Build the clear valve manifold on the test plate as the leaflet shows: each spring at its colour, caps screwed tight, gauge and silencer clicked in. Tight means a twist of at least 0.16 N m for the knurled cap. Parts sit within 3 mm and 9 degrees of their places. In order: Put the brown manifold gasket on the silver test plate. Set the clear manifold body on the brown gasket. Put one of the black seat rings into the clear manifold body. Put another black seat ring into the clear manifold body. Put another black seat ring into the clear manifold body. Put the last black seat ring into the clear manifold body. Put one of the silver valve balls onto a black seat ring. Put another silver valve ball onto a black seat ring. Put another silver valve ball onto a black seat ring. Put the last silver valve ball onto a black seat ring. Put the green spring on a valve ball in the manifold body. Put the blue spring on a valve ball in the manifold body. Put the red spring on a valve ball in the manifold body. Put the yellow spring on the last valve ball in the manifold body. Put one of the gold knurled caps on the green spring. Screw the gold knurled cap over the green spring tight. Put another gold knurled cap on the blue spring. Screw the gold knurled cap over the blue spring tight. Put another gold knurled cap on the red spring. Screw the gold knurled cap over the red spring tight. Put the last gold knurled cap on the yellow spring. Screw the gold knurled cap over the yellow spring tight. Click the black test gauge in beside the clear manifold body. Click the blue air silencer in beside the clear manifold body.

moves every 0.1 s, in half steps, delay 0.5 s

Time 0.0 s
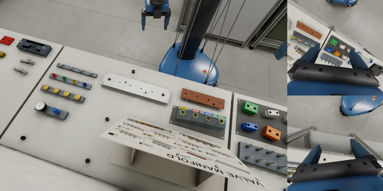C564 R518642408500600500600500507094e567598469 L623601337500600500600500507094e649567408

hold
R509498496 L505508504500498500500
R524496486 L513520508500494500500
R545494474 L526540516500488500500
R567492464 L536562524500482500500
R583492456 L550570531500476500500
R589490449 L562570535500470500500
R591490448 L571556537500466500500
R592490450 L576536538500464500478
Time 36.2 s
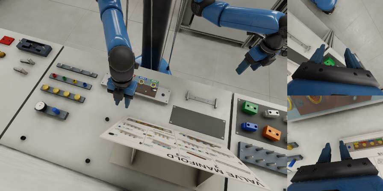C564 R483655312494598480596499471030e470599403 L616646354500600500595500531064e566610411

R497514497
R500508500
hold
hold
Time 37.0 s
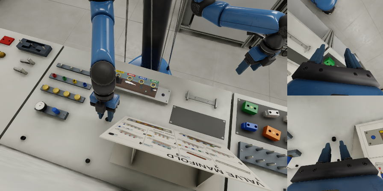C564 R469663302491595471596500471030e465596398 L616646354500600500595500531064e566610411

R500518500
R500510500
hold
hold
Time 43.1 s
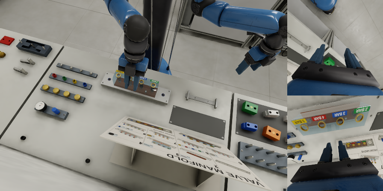C564 R492642325491593465597500474024e470606420 L616646354500600500595500531064e566610411

R448464409488494502500
R453464406488494502500
R456466402489494503500
R461466403489494503500
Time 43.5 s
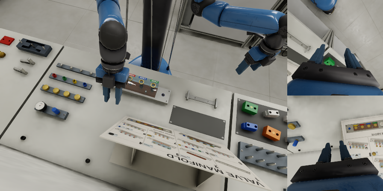C564 R476635307491590457598500479030e467602410 L616645354500600500595500531064e566610411

R464466406490494501500
R469470417490496501500
R476478432492496500500
R483486449494496500500
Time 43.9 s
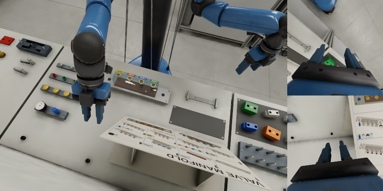C564 R465628286492586450599500483030e464595396 L616645354500600500595500531064e566610411

R488494466
R495504483498500501500
R501508496498500501500
R502506499
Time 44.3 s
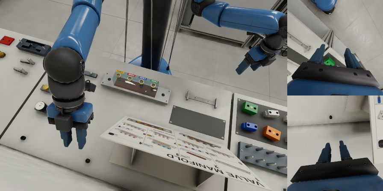C564 R457621267492582444599500487030e461582381 L616646354500600500595500531064e566610411

hold
hold
hold
R501506502e500508500 L500506500e500506500
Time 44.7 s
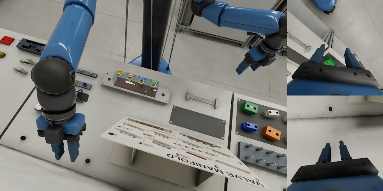C564 R455621260493581442599500488030e459575374 L616646354500600500595500531064e566610411

R501516502e500518500 L500516500e500518500
R500530500e500530500 L500528500e500530500
R500540500e500538500 L500540500e500538500
R500548500e500540500 L500548500e499542502
R500550500e500540500 L500550500e499540502
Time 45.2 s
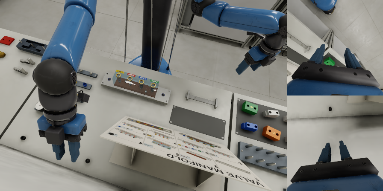C564 R455621260493581442599500488030e459575374 L616646354500600500595500531064e566610411

R500540500e500538500 L500542500e500540500
R500536500e500540500 L500536500e500540500
R500538500e500540500 L501536502e500540500
R500540500e500540500 L501540502e500540500
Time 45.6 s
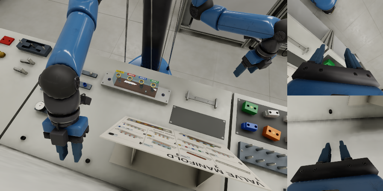C564 R455628260493581442599500488030e459581375 L616652354500600500595500531064e566616411

R500538500e500540500 L500540500e500540500
R500540500e500542500 L500540500e500540500
R500540500e500542500 L500540500e500542500
R501540502e500542500 L500540500e500542500
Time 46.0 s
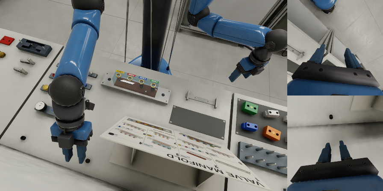C564 R455638260493581442599500488030e459590375 L616662353500600500595500531064e565625411

R501540502e500542500 L500540500e500540500
R500538500e500540500 L500538500e500540500
R500538500e500540500 L498538501e500540500
R500536500e500540500 L500538500e500540500
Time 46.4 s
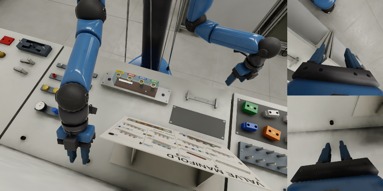C564 R455647260493581441599500488030e459599374 L616671354500600500595500531064e565634411

R500530500e500540500 L501530502e502540499
R500518500e500532500 L501518502e501532498
hold
hold
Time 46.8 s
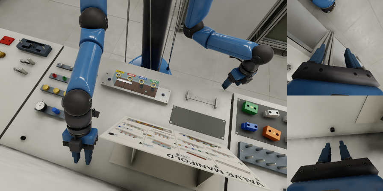C564 R455656260493581442599500488030e459608374 L616680353500600500595500531064e565643411

L500500500
hold
hold
R498512501
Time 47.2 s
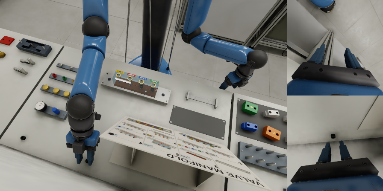C564 R455662260493581442599500488030e459617374 L616686354500600500595500531064e566651411

R496524501
R496528501
R498524501
R498518501
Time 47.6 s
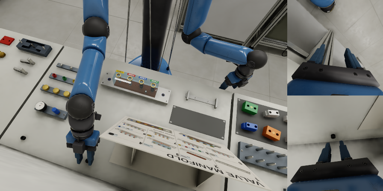C564 R455662260493581441599500488030e459617374 L616686354500600500595500531064e566651411

R498510501
R500504500
hold
hold
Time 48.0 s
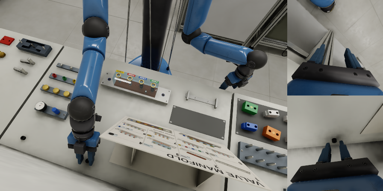C564 R454667260493581442599500488030e459617374 L616687354500600500595500531064e566651411

R501500502500500500470
hold
hold
hold
hold
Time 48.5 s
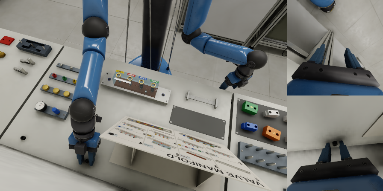C564 R454669260493581441599500488030e459616374 L616687354500600500595500531064e566651411

hold
hold
hold
R500496500 L500498500
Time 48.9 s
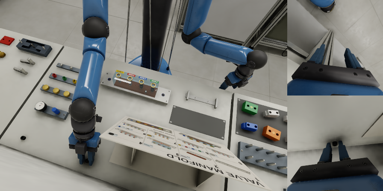C564 R454670260493581442599500488018e459617375 L616687354500600500595500531064e566651411

R500488500e499488498 L500488500e500488500
R500476500e499474498 L500476500e500474500
R500464500e500462500 L500464500e500464500
R501454502e500460500 L501456502e500460500
R501446502e500460500 L501446502e501458498
R500452500e500460500 L500452500e502460499
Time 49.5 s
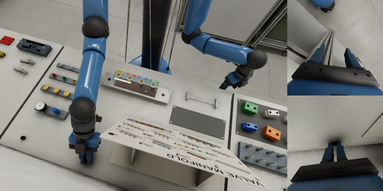C564 R454669260493581442599500488015e459617375 L616687354500600500595500531064e566651411

R500460500e500460500 L500458500e500460500
R500460500e500460500 L500460500e500460500
R498458501e500460500 L500460500e500460500
R498458501e500460500 L500460500e500460500
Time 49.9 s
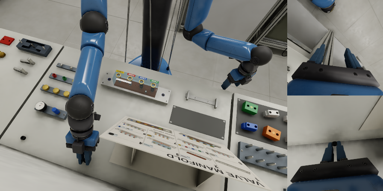C564 R454662260493581441599500488015e459610374 L616679354500600500595500531064e566644411

R501462502e500460500 L500462500e498460501
R501462502e500458500 L500462500e498460501
R500460500e500458500 L500458500e500458500
R500456500e499458498 L500456500e500458500
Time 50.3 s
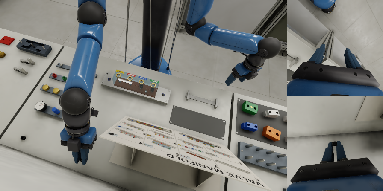C564 R454652260493581442599500488015e459601375 L616669354500600500595500531064e566635410

R500458500e500458500 L500458500e500458500
R500458500e500458500 L501458502e498458501
R500460500e500458500 L499460502e498458501
R500466500e500458500 L498466501e499460502
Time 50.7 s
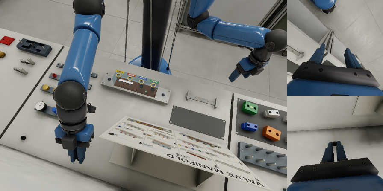C564 R454643260493581442599500488015e459592375 L616660353500600500595500531064e566626410

R500476500e499464498 L500476500e497466503
R500488500e500480500 Le499482502
hold
hold
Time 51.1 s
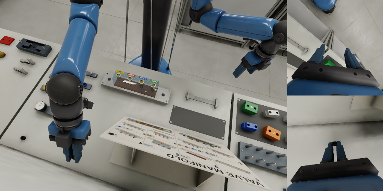C564 R454633260493581442599500488015e459582375 L616651354500600500595500531064e566617410

hold
hold
R504500520502500499500
R508506541
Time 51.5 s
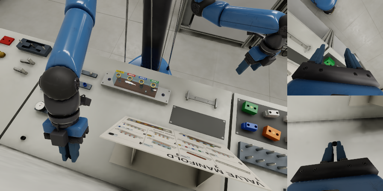C564 R454628260493581441599500488015e459575374 L616645354500600500595500531064e566610411

R516512566504500499500
R522516587506500500500
R526520601506500500500
R528520607506500498500
